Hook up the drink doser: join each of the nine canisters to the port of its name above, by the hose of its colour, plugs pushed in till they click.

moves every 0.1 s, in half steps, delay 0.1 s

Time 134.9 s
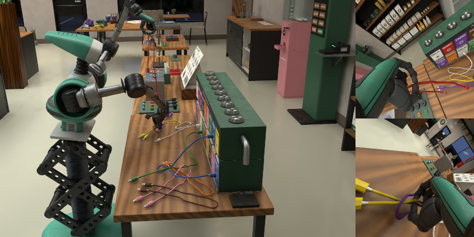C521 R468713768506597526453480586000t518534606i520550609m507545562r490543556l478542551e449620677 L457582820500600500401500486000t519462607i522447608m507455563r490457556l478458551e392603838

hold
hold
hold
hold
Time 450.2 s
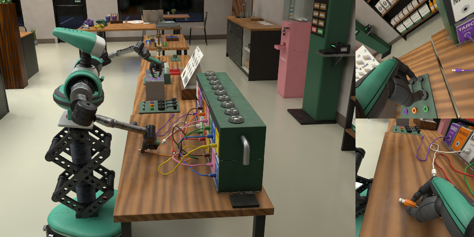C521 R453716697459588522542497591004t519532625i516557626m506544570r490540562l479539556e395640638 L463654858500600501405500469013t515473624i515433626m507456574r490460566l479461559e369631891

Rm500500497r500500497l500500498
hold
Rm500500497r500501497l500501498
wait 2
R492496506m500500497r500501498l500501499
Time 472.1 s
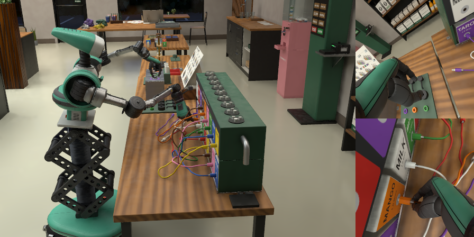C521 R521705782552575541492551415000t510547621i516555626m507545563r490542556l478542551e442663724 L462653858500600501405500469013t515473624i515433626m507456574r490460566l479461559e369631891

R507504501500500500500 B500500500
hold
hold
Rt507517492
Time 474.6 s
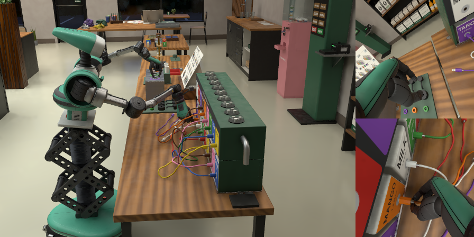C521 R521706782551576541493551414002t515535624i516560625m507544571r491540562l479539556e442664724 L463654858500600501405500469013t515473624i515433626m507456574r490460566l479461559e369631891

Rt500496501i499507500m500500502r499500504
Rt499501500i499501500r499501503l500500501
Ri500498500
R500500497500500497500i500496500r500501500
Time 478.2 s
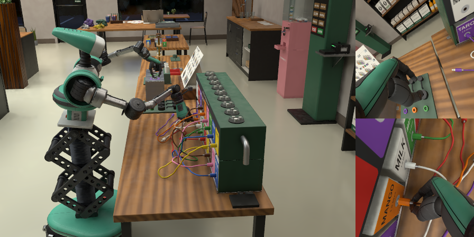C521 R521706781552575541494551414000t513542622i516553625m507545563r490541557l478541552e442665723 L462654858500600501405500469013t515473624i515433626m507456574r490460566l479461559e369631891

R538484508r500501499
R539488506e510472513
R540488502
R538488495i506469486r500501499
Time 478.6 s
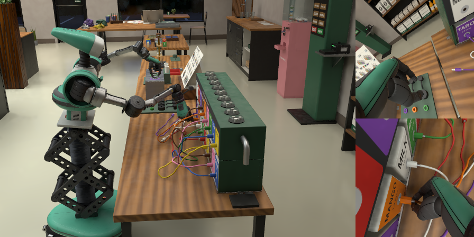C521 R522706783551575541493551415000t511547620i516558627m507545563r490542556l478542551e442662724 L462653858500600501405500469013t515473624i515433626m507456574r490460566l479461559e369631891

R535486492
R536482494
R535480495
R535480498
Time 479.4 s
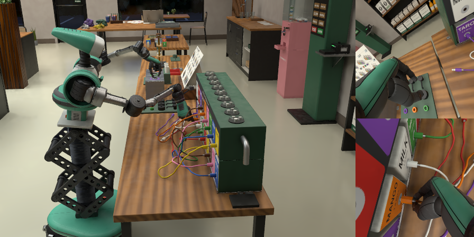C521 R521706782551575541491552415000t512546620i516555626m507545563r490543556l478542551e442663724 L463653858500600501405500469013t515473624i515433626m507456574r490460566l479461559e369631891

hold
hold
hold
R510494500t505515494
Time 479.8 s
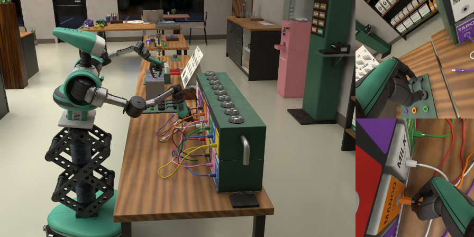C521 R521707782551576541491552415000t512546620i516554626m507545563r490543556l478542551e442663724 L463654858500600501405500469013t515473624i515433626m507456574r490460566l479461559e369631891

R508494499t505509497i504479491m500499502r500499502l500499501
Rt503495501i501496497m500499506r500496504l501497503
Rt503485503i499509499m500499510r500498508l501498507
Rt503483503i499512499m499501508r500499505l501499505
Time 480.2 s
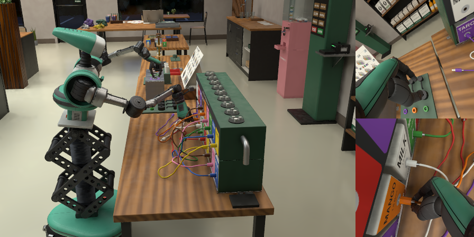C521 R522707783551576541492552415000t513538622i516558625m507544570r490540562l479539556e442663724 L463654858500600501405500469013t515473624i515433626m507456574r490460566l479461559e369631891

Rt504483504i499512500m499501504r500500505l500500503
Rt501493502i499508500m500500502r500500504l500500502
Rt500499500i499503500r500500505
Ri500499500m500499501r500500504
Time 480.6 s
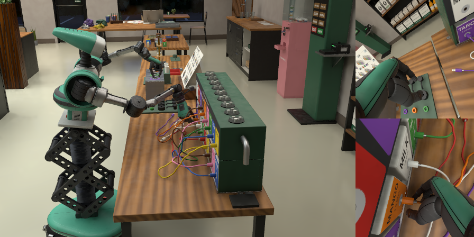C521 R522706782551575541492552415014t515527625i515568625m506544573r490540566l478539558e442663724 L463654858500600501405500469013t515473624i515433626m507456574r490460566l479461559e369631891

R500498497i500497500m500499501r500500501l501500501
R499498494500500497500
R499498492501498496500r500500498
R496498492499498494500l500500501
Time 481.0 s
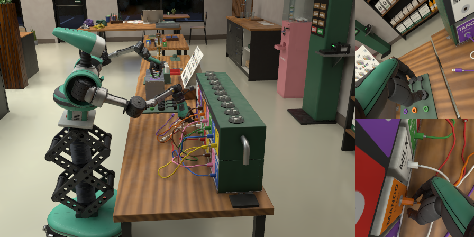C521 R522706782552575541493552415011t515529624i515565625m506543574r490540567l479539559e442664723 L463654858500600501405500469013t515473624i515433626m507456574r490460566l479461559e369631891

R491496495
R486496498501500498500
R488496498
hold
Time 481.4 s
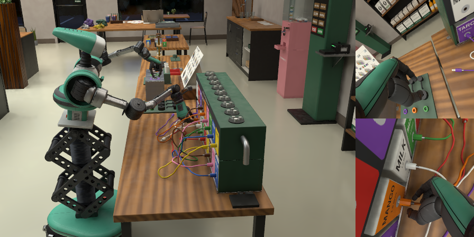C521 R520705781553574542495552415011t515529624i515565625m507543574r490540566l479539560e442665720 L463654858500600501405500469013t515473624i515433626m507456574r490460566l479461559e369631891

hold
Rt500501500i500498500
Rt500504500i501496500
hold
Ri501496500
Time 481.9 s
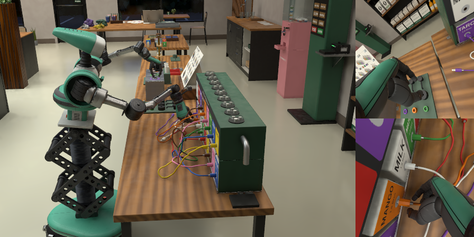C521 R520705781553574542495552415006t515531624i516562625m506543574r490540566l479539560e442665720 L463654858500600501405500469013t515473624i515433626m507456574r490460566l479461559e369631891

R500498500t500503500i500496500
Rt500503500i500496500
Rt500503500i500496500
Rt500503500i499500500
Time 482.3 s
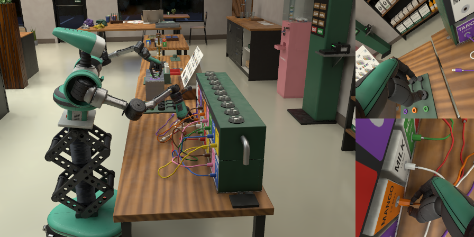C521 R520705781553574542495552415002t515534624i516559626m506543574r490540566l479539560e442665720 L463654858500600501405500469013t515473624i515433626m507456574r490460566l479461559e369631891

Ri500496499
Rt501510497i502488496m500500498r500500498l500500498
Rt502517493i504480492m500500497r500500497
Rt502522491i504476490m500500497l501500497
Rt503523491i504476489m500500497r500500497l501501497
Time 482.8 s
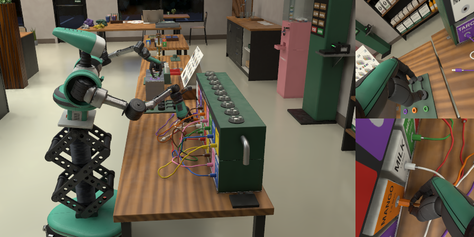C521 R520705781553574542495552415000t515538623i517556625m507543572r490540564l479539558e442666720 L463654858500600501405500469013t515473624i515433626m507456574r490460566l479461559e369631891

Rm500500497r500500497
Rm500500497r500500497l500500498
Rt503522490i504476488m500500497r500500497l500500498
Rm500500497l500500498
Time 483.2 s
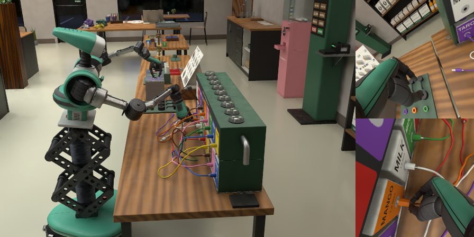C521 R520705781553574542495552415000t515538623i516556625m507544568r490540561l479540555e442665720 L463654858500600501405500469013t515473624i515433626m507456574r490460566l479461559e369631891

R504500501t503522490m500500497r500501497l500501498
hold
R509498502m500500497l500501498
R512496502m500501498r499501498
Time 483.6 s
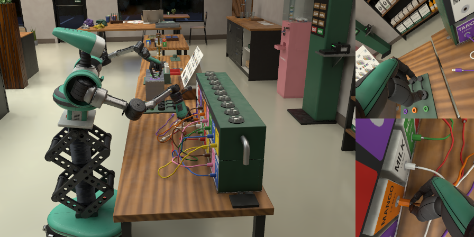C521 R520705781553574542495552415000t514539623i516556625m507544565r490541558l479541553e442665720 L463654858500600501405500469013t515473624i515433626m507456574r490460566l479461559e369631891

R519492505
R526490509
R531490510m500501499r500502499l500501499
R534492510
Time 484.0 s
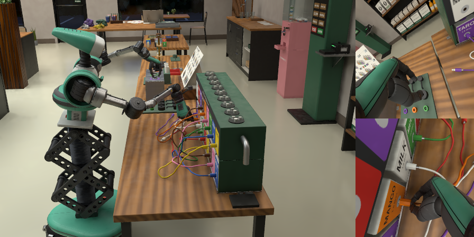C521 R521704781552575541493552415000t512541622i516559626m507545564r490542556l478541551e442663723 L462653858500600501405500469013t515473624i515433626m507456574r490460566l479461559e369631891

R536494509
R538496508
R536498504
R536498501
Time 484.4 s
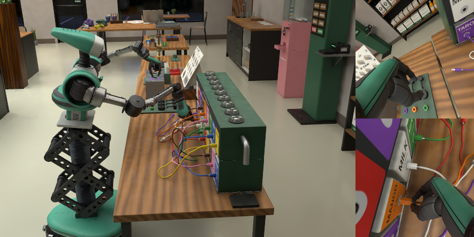C521 R522704782552575541493552415000t512543622i515560626m507545563r490543556l478542551e442662725 L462653858500600501405500469013t515473624i515433626m507456574r490460566l479461559e369631891

R530492499
R531488497501498493500
R530488501
R530488504
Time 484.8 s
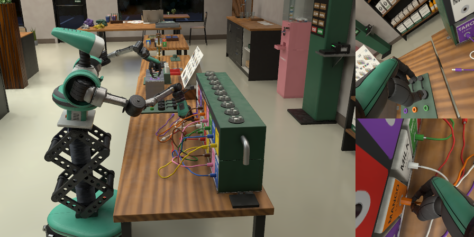C521 R522704782551575541493551415000t512543622i515561626m507545563r490543556l478542551e442662725 L462653858500600501405500469013t515473624i515433626m507456574r490460566l479461559e369631891

Ri506470487
R530492501
Rt505516493
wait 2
R516492500501498496500t505514494i505471488r500500501l500499501
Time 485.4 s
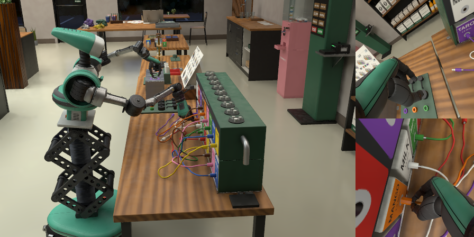C521 R522704782552575541493552415000t512544621i515562626m507545563r490543556l478542551e442662725 L462653858500600501405500469013t515473624i515433626m507456574r490460566l479461559e369631891

R506494499500500497500t504503498i503483494m500500502r500498503l500500502
R503494500t503489502i501498498m500499505r500499505l501497505
R501490498t503484503i500505499m500499506r500498506l501498507
R502482494t503483503i500507500r500499504l501498506
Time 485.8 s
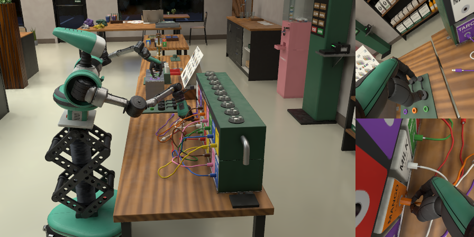C521 R522704782552575541492551415003t515536623i515563626m507544567r490541560l478540555e443663724 L463654858500600501405500469013t515473624i515433626m507456574r490460566l479461559e369631891

R499476489t501489502i500505500m499500503r500500502e508492481
R493472484500498500500t500497500r500500502l500500502
R487468479i499500500m500500502r500500502
R473456473497490503500i500499500m500500502r500500502
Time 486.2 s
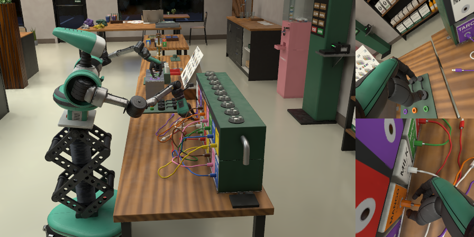C521 R521698779552575541494552415015t516527624i515568626m506544570r490541564l478539559e444662719 L463654858500600501405500469013t515473624i515433626m507456574r490460566l479461559e369631891

R463444464492478506500m500500502r500500502
R455428445488464511500m500500502
R455416426484454513500m500500502r500499501
R456410409481446513500e508468403
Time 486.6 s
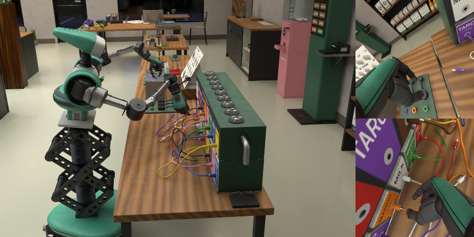C521 R512685769538580546510545411014t515527624i515567626m506544572r490541566l478539559e445661705 L463654858500600501405500469013t515473624i515433626m507456574r490460566l479461559e369631891

R458410403478442511500m500500502e505440390
R461414397477440509500e500412378
R460418392474440510500m500499501e485396374
R460426386472438508500e467394377
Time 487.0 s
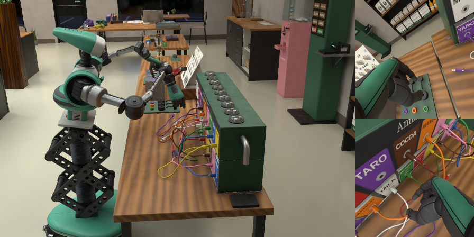C521 R502667746512590541547532417014t515527624i515567626m506544574r490540566l478539559e444646682 L463654858500600501405500469013t515473624i515433626m507456574r490460566l479461559e369631891

R461432384472436505500e451416387
R462442380470434501500e439448398
R462452380470434499500e430470406
R463460381471434494500
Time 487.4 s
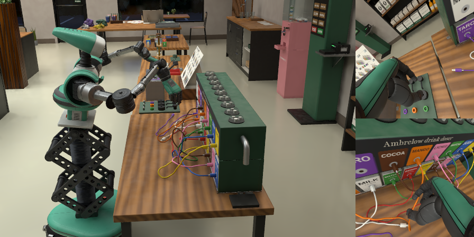C521 R494657725497596527576519438013t515527624i515567626m506543574r490540566l478539559e432634660 L463654858500600501405500469013t515473624i515433626m507456574r490460566l479461559e369631891

R465470385472432493500
R467484392473434488500
R470494402476438488500
R474502424479446488500
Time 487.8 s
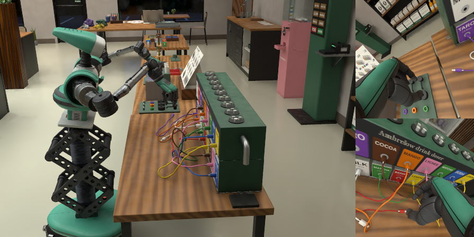C521 R487653702497600507597505476013t515527624i515567626m506543574r490540566l478539559e412633644 L463654858500600501405500469013t515473624i515433626m507456574r490460566l479461559e369631891

R482502446483456489500
R490504474491474492500
R498500490
hold
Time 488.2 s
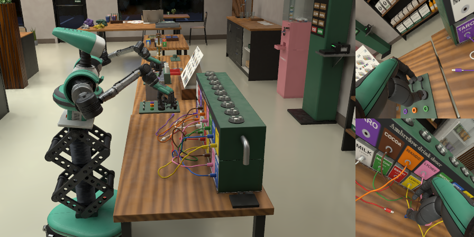C521 R485654695502600500600498496013t515527624i515567626m506543574r490540566l478539559e401632639 L463654858500600501405500469013t515473624i515433626m507456574r490460566l479461559e369631891

hold
L501498498
L507498488498504499500
L520498470496508499500
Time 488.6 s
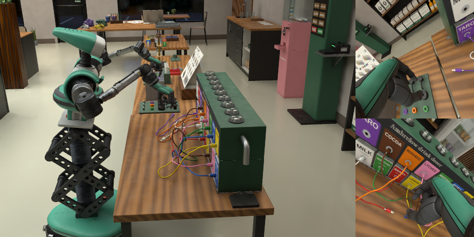C521 R485654695501600500600499496013t515527624i515567626m506543574r490540566l478539559e401632639 L464654858500600501405500470013t515473624i515433626m507456574r490460566l479461559e370631891

L533500447491514498500
L548500423487520497500
L556500398484526497500
L559500375481532497500e587498476
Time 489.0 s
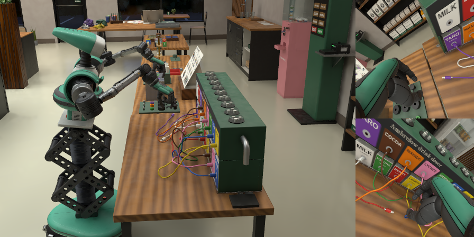C521 R485654695501600500600499496013t515527624i515567626m506543574r490540566l478539559e402632639 L472654843501600493401499483013t515473624i515433626m507456574r490460566l479461559e381631889

L559500354480534496500e595496467
L554498337478536498500e601494456
L545496324477538499500e602494447
L532496314477538499500e598494438
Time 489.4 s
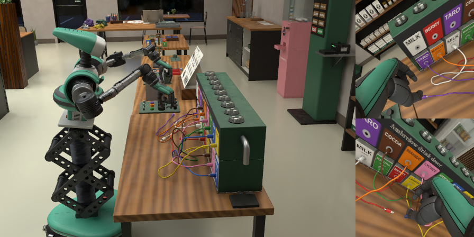C521 R485654695501600500600499496013t515527624i515567626m506543574r490540566l478539559e402632639 L483654811497598479400499508013t515473624i515433626m507456574r490460566l479461559e401630880

L519494311476536498500e592494430
L505496312476534501500e585498425
L495494322477532502500e575498422
L483498335480530502500e565498421
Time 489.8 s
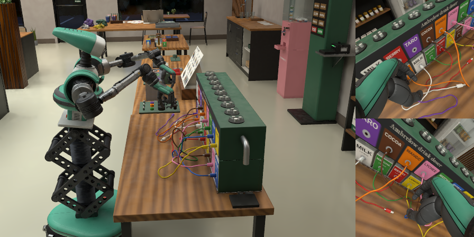C521 R485654695501600500600499496013t515527624i515567626m506543574r490540566l478539559e402632639 L484653773489593466405501532013t515473624i515433626m507456574r490460566l479461559e419629865

L478494357483526502500e552498428
L475496380485520503500e540502439
L476498407487516503500e528500453
L481498435492512501500
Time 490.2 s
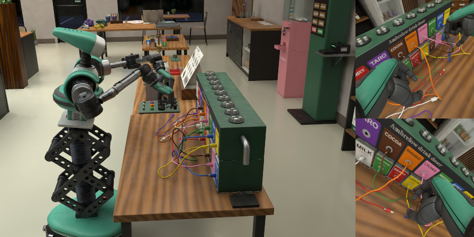C521 R485654695501600500600499496013t515527624i515567626m506543574r490540566l478539559e402632639 L479652747481589459411503546013t515473624i515433626m507456574r490460566l479461559e427629852

L488498464
L494498485497502500500
hold
hold
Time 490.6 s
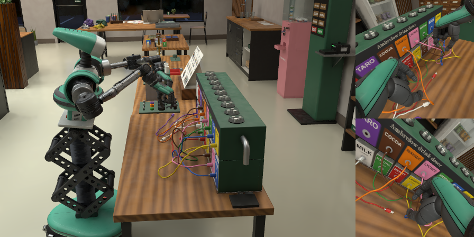C521 R485654695501600500600499496013t515527624i515567626m506543574r490540566l478539559e402632639 L478652742480588457413504549013t515473624i515433626m507456574r490460566l479461559e429629849

L502504501i500501500
R500500500 L510526503t500496500i500506500
L521556507
L531586510t500496500i501506500
